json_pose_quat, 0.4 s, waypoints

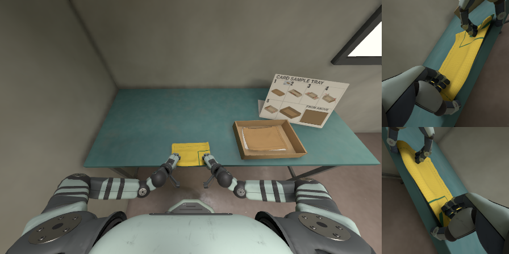R 384 -88 809, 24 9 -97, 90 36 25, 38, tips 12 14 105, 18 65 105, 4 65 105, -11 66 103. L 385 82 810, 23 -8 -97, -90 35 -25, 39, tips 13 -13 104, 17 -64 106, 3 -65 106, -10 -65 102. Base. Head 0 55. Camera 123 0 1550, 57 0 -82, 0 -100 0
{"right": {"position": [0.384, -0.088, 0.809], "rotation": [0.074, 0.554, 0.823, 0.102], "gripper": 0.038, "thumb": [0.012, 0.014, 0.105], "index": [0.018, 0.065, 0.105], "middle": [0.004, 0.065, 0.105], "ring": [-0.011, 0.066, 0.103]}, "left": {"position": [0.385, 0.082, 0.810], "rotation": [0.074, -0.561, 0.818, -0.101], "gripper": 0.039, "thumb": [0.013, -0.013, 0.104], "index": [0.017, -0.064, 0.106], "middle": [0.003, -0.065, 0.106], "ring": [-0.010, -0.065, 0.102]}, "base": [0.000, 0.000, 0.000], "head": [0.000, 0.959]}

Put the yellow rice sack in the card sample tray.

{"right": {"position": [0.384, -0.090, 0.803], "rotation": [0.150, 0.546, 0.801, 0.192], "index": [0.018, 0.065, 0.106], "middle": [0.004, 0.065, 0.106]}, "left": {"position": [0.386, 0.084, 0.799], "rotation": [0.154, -0.553, 0.797, -0.190], "gripper": 0.038, "thumb": [0.013, -0.014, 0.104], "middle": [0.003, -0.065, 0.105]}}
